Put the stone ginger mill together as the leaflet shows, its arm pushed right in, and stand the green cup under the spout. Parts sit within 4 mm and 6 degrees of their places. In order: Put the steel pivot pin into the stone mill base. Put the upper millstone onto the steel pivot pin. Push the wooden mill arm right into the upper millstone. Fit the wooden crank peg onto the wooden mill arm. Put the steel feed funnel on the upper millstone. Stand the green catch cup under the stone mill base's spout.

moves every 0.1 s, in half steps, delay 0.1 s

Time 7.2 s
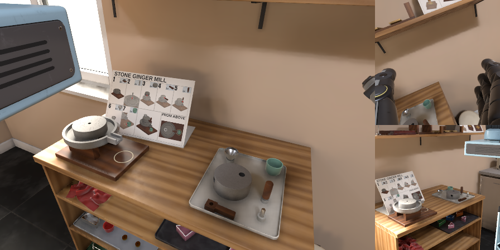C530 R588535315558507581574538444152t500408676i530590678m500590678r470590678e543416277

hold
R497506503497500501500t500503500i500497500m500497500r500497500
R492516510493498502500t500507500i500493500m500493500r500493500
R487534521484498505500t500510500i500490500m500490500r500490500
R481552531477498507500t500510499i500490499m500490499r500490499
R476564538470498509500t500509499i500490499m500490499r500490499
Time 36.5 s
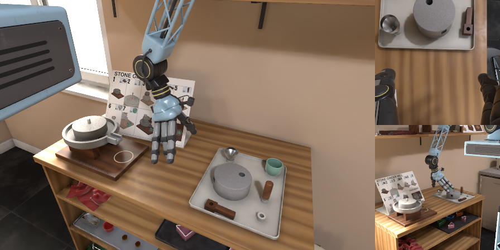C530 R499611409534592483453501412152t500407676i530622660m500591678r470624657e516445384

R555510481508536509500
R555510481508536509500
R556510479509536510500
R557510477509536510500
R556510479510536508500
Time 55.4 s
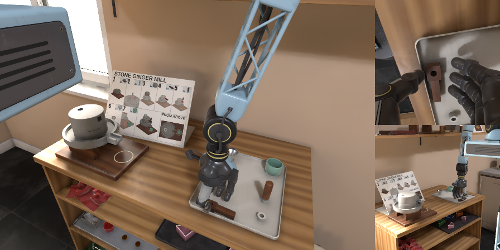C530 R525638372502600502564497577047t500464676i530533678m500534678r470534678e542455355

R509498510500516500500
R508498509500510500500
R506500506500508500500
R505504504500508500500
R505506504500508500500
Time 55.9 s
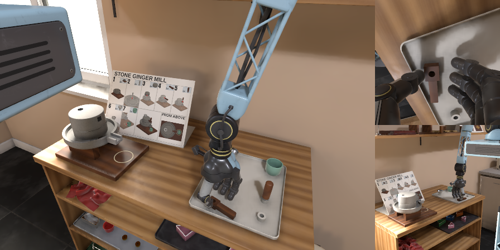C530 R527638374503600502572497569047t500464676i530533678m500534678r470534678e541454357

R505508504500508500500
R506510506501508498500
R504510506501508498500
R505508504500508500500
hold
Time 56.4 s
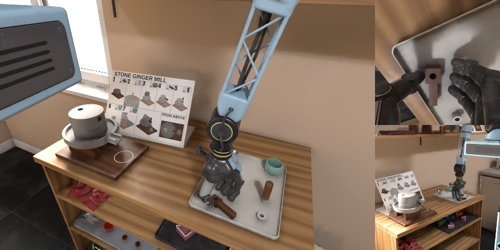C530 R529640376503600502578496562047t500464676i530533678m500534678r470534678e541457357

hold
hold
hold
Rt500501500m500492502
Rt500506500
Rt500509500m500491501
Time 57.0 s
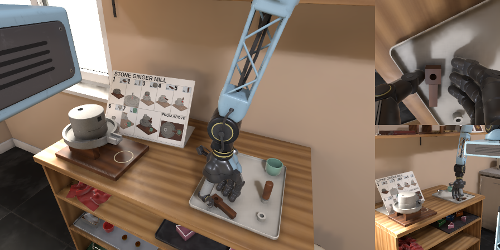C530 R529640376503600502579497561045t500464676i530533678m500533679r470534678e541457358

Rt500511500m500488499
Rm500488499
Rt500503500m500488498
Rt500498500m500487497
Rt500494499m500486497
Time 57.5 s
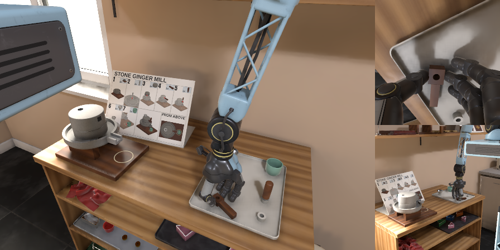C530 R529640376503600502579497562026t500472676i530533678m500521680r470534678e541457358

Rt500491499
Rt500491498
Rt500495498
Rt500501498m500493497
Rt500509500m500494498
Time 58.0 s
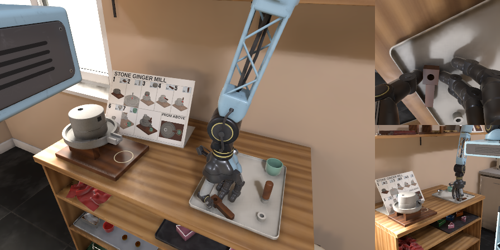C530 R529641376503600502579497562028t500460675i530533678m500511679r470534678e541457358

hold
R500498500
R500490500m500492497
R500480500t500505500
R500470500
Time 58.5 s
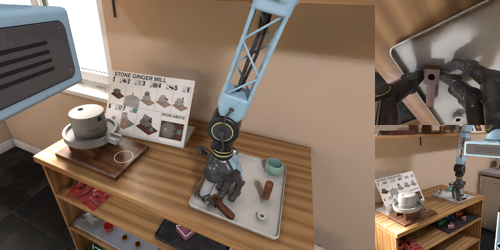C530 R529640376503600502579497562026t500463676i530533678m500512679r470534678e541456358

R499462502500502500500t500505499
R492446506500506500500e491448495
R482434509500514500500e487436494
R469442515500524500500e482446502
R459460522500534500500e485468506
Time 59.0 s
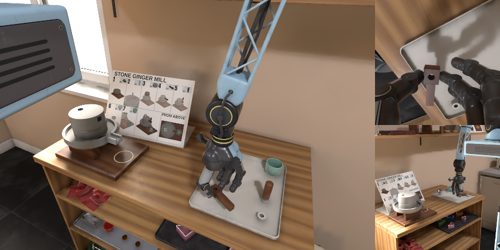C530 R527626377504600502583496555026t500463676i530533678m500512679r470534678e538442356

R454474524500538500500e492484504
R454480522500538500500e497494501
R455484525500538500500
R454488524498538499500
R454490524499536497500e504510499
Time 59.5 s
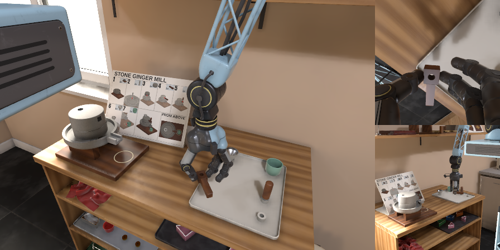C530 R516620383504600501596496527026t500463676i530533678m500512679r470534678e537440357

R455490525501536498500
R456488523500538500500
R454488522500538500500
R453490526500536500500
R454490524500536500500
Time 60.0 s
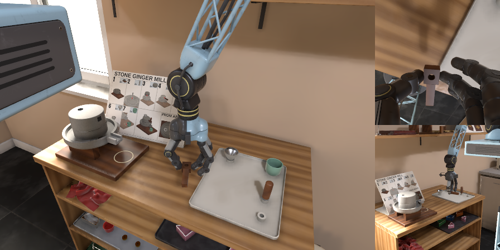C530 R503617390505600498599495489026t500463676i530533678m500512679r470534678e537443358

R456488523500538500500
R456488523500538500500e497514509
R455490527500538500500e496516511
R455490525498536499500e495514515
R455488525498536499500
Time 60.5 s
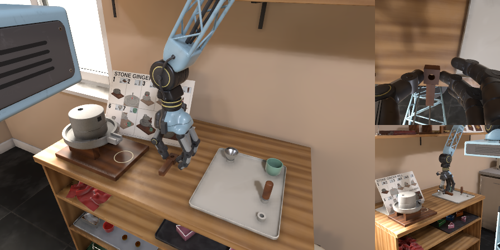C530 R492614395504600496591494458026t500463676i530533678m500512679r470534678e536445361

R454488524500538500500
R454490524500538500500
R456490523500538500500
R455490525500536500500
R456490523500536500500
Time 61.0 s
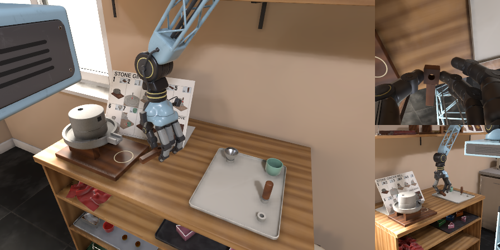C530 R480611402503600494571494430026t500463676i530533678m500512679r470534678e533448366

R456488523499538502500e494514513
R455488525499538502500e490514516
R454488524500538500500e490514518
R454490524500536500500
R456490523500536500500
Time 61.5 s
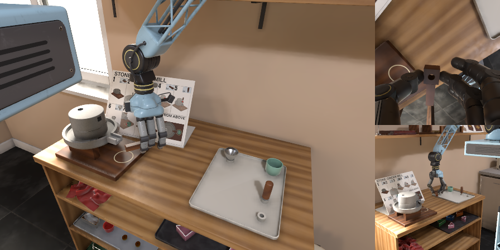C530 R467608409500600493539493408026t500463676i530533678m500512679r470534678e530452372

R458488524500538500500
R455488525499538502500
R454490524499538502500
R454490522499538502500
R454488522500538500500
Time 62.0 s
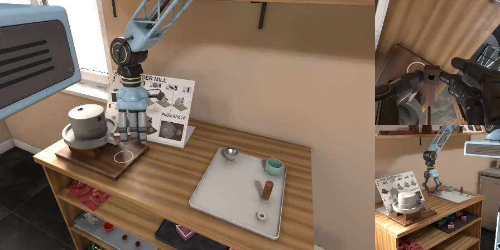C530 R456605415497600492509493401026t500463676i530533678m500512679r470534678e527453376

R456488523500536500500
R456490523499536502500e483510519
R458490524499536502500e486512516
R463490521500532500500e486510516
R469492515500524500500
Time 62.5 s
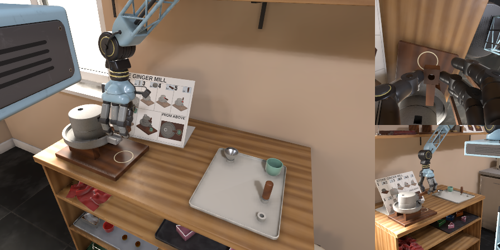C530 R444602421494600493474492404026t500463676i530533678m500512679r470534678e522455381

R480494510500516500500
R490498505502508501500
hold
R501500498
R501500498499500502500
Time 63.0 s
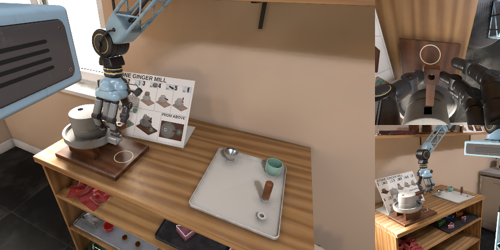C530 R439601423493600494462492408026t500463676i530533678m500512679r470534678e520456384

hold
hold
hold
R497498503501500498500
R494496504503502497500
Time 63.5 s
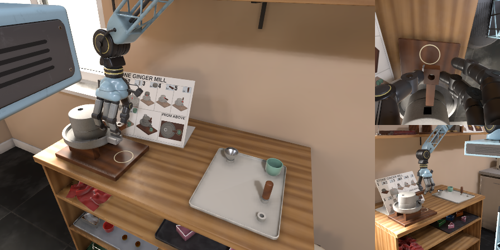C530 R439601423493600494462491408026t500463676i530533678m500512679r470534678e520456383

R492496506
R490496505503500499500
R490496505503500499500
R490496505503500499500
R489496507503500499500
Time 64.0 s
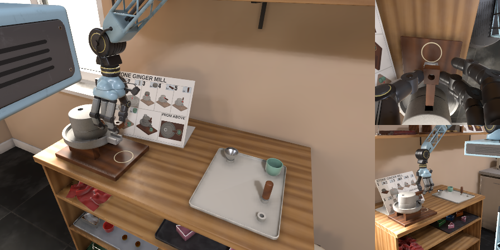C530 R437600424494600496461494408026t500463676i530533678m500512679r470534678e518455385

R489498507503500499500
R490498505
R490500505
R490500505
R490500505
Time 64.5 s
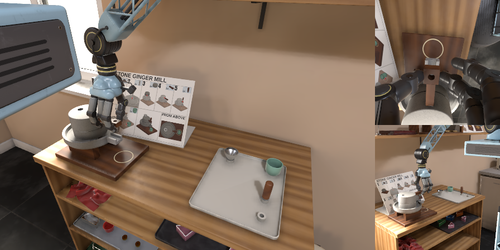C530 R434600426495600498461496408026t500463676i530533678m500512679r470534678e515455388

R490498505
R490498505
R490500505
R490500505
R490500505
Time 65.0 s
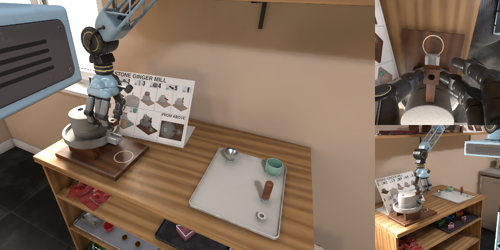C530 R431600427495600497461496408026t500463676i530533678m500512679r470534678e513455389

R488500504
R488500504
R490500505
R490500505
R490498505
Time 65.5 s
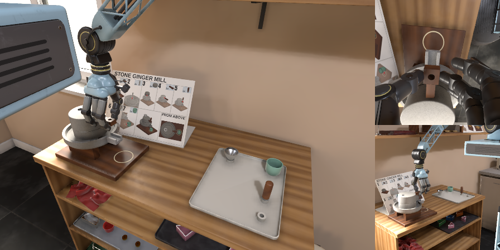C530 R429600429495600497461496408026t500463676i530533678m500512679r470534678e512456391

R490498505
R490500503
R493500502
hold
hold
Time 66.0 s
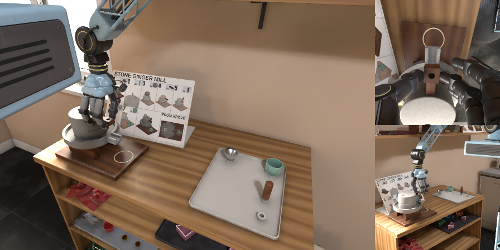C530 R427600430495600497461496408026t500463676i530533678m500512679r470534678e510456392

hold
R495500502
hold
R495500502
hold
hold
